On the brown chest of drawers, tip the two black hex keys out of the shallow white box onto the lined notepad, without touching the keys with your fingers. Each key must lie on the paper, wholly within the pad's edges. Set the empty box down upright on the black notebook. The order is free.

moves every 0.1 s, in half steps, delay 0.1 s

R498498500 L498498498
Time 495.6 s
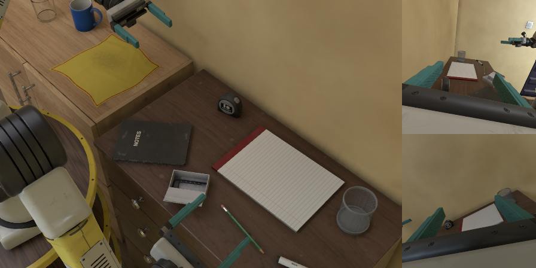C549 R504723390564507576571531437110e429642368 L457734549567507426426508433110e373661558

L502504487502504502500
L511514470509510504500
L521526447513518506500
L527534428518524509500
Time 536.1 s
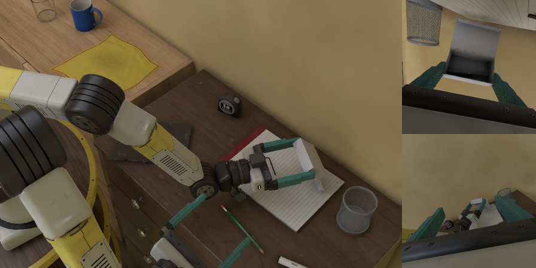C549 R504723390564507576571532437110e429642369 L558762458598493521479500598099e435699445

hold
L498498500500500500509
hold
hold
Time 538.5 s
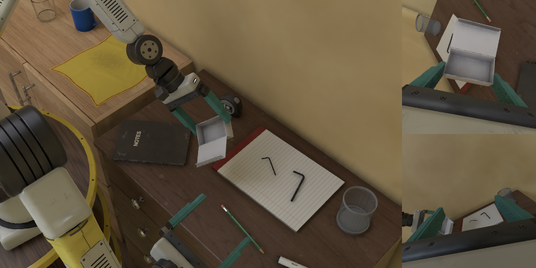C549 R504723390564507576571532437110e429642368 L496757480560576474425564516099e399642518

L392536544458472524500
L394540544456470526500
L400542541456470528500
L409542535459470532500
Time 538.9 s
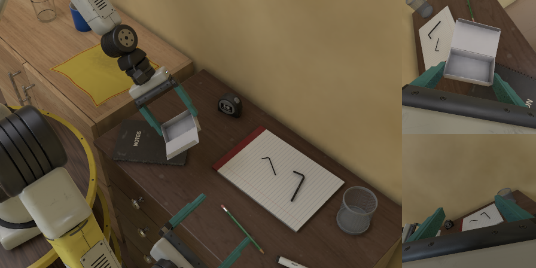C549 R504723390564507576571532437110e429642368 L473765489553576462415548479099e384648541

L422542528461470533500
L433540524466470535500
L450532517471474532500
L469524510478480526500
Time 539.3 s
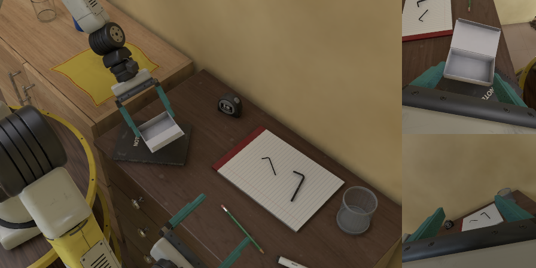C549 R504723390564507576571532437110e429642368 L457773495544576451415517450099e376654551

L483518505485486519500
L491512504490490514500
hold
L496500501
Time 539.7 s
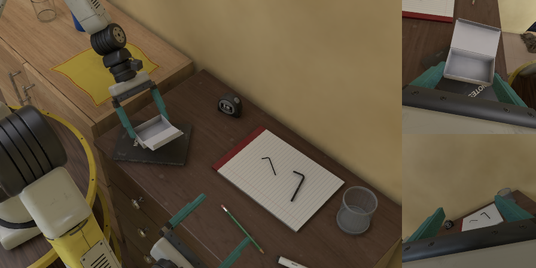C549 R504723390564507576571532437110e429642368 L454777496538576447419500441099e379654550

L496500499500500500500
hold
L498498500
hold
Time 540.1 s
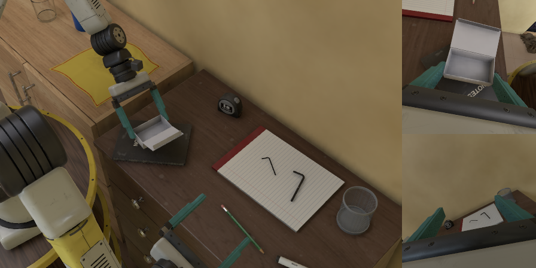C549 R504723390564507576571532437110e429642368 L454777496538576447419500441099e380654550

L498508500
L500524500
L500530500500498498500
L500528500
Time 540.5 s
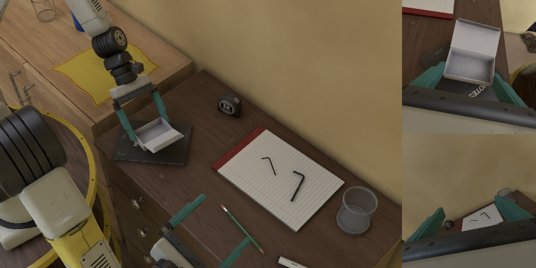C549 R504723390564507576571532437110e429642368 L455781496538576447419500441099e381656551

L498520498
L498512500
L498506500
hold
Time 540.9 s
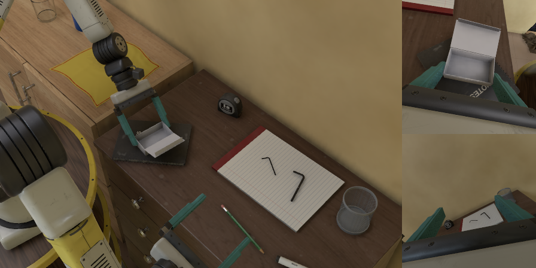C549 R504723390564507576571532437110e429642368 L455785496539576447420500440099e381662555

hold
L498498500500500500511
hold
hold
hold
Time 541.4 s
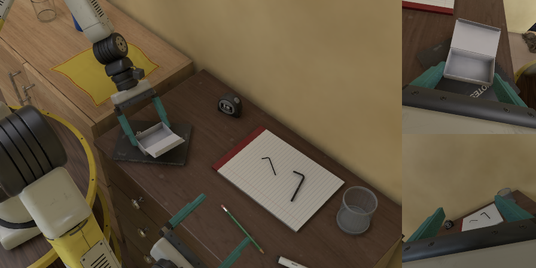C549 R504723390564507576571532437110e429642368 L455785496539576447420500440102e382662555

L496498503
L492486510
L483470517502502500500
L474452527
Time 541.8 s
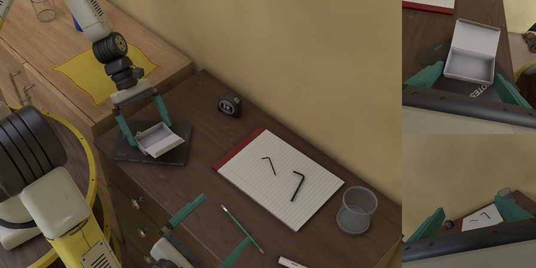C549 R504723390564507576571532437110e429642368 L454784497539576448420500440110e381661555

L470438536
L467430543
L469430542
L472440536
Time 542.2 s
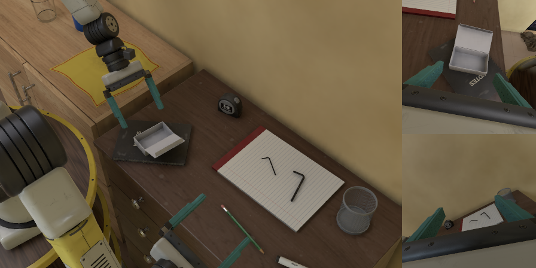C549 R504723390564507576571532437110e429642368 L448771504539576448419501441110e372647546

L478454526
L486476515
L495492505
hold
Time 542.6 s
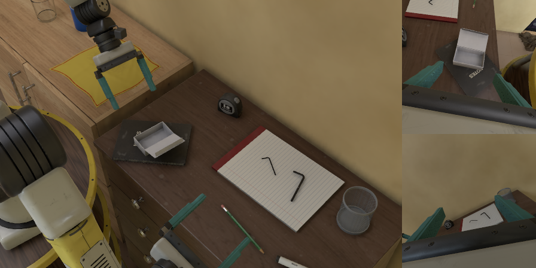C549 R504723390564507576571532437110e429642368 L444761510539576448419501441110e365639539

hold
hold
hold
hold
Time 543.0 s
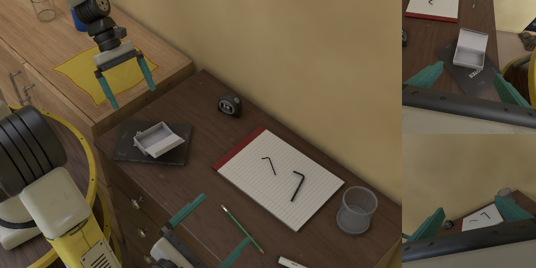C549 R504723390564507576571532437110e429642368 L444761510539576448419500441110e365639539

L498500500
hold
hold
hold
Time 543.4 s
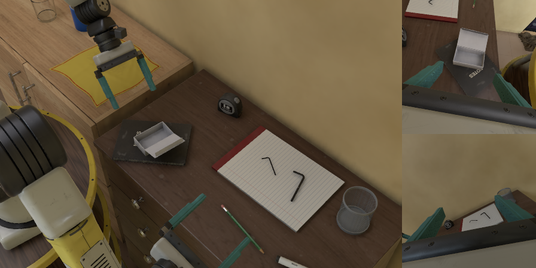C549 R504723390564507576571532437110e429642368 L444761510539576448419500441110e365639539

done
